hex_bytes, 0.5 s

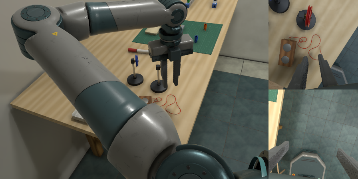R 484 327 680, 0 100 0, 94 0 -34, 128. L 67 540 601, -1 100 0, 98 1 21, 27. Camera 660, -7 68 73, 99 11 0

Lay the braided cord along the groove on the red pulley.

8008018008008008000007A38F6A92804808767CA0
